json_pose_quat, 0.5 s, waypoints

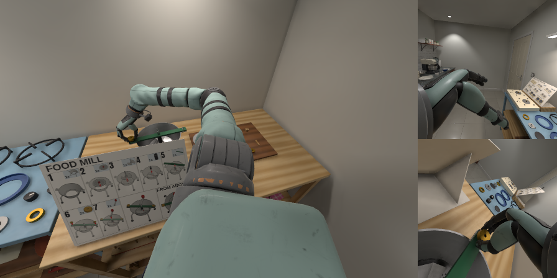R 430 -498 167, -1 0 -100, 81 58 -1, 20, tips 12 21 104, 18 53 106, 3 54 105. L 389 250 585, 70 -47 -54, -67 -69 -27, 81, tips 13 10 103, 18 -89 104, 3 -89 105. Base. Head -80 43. Camera 21 -82 630, 10 -72 -69, -98 -17 3
{"right": {"position": [0.430, -0.498, 0.167], "rotation": [0.006, -0.458, -0.889, 0.002], "gripper": 0.020, "thumb": [0.012, 0.021, 0.104], "index": [0.018, 0.053, 0.106], "middle": [0.003, 0.054, 0.105]}, "left": {"position": [0.389, 0.250, 0.585], "rotation": [0.063, 0.787, -0.391, 0.473], "gripper": 0.081, "thumb": [0.013, 0.010, 0.103], "index": [0.018, -0.089, 0.104], "middle": [0.003, -0.089, 0.105]}, "base": [0.000, 0.000, 0.000], "head": [-1.397, 0.754]}

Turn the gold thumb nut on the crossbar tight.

{"right": {"position": [0.431, -0.499, 0.166], "rotation": [0.008, -0.833, -0.554, 0.001], "gripper": 0.006, "thumb": [0.013, 0.031, 0.102], "index": [0.017, 0.043, 0.103], "middle": [0.004, 0.049, 0.103]}, "left": {"position": [0.390, 0.249, 0.585], "rotation": [0.063, 0.787, -0.390, 0.473]}, "base": [-0.001, 0.000, 0.000]}
